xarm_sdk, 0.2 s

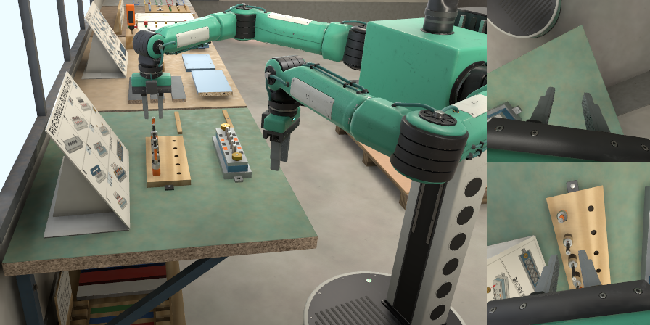R 674 -428 133, -1 0 -100, -96 26 1, 30. L 502 36 167, 0 0 -100, 76 65 1, 42. Base. Camera 1015 911 675, -39 -80 -46, -91 42 4
right.set_servo_cartesian([674.4, -427.6, 132.8, 179.6, -0.2, -105.3])
right.set_gripper_position(232)
left.set_servo_cartesian([501.6, 35.7, 167.4, 179.7, -0.1, 130.5])
left.set_gripper_position(324)
base.move(0.0, 0.0, 0.0)

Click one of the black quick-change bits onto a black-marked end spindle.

right.set_servo_cartesian([676.4, -427.7, 126.1, 179.6, -0.2, -104.2])
left.set_servo_cartesian([501.3, 35.6, 167.6, 179.7, -0.1, 130.5])
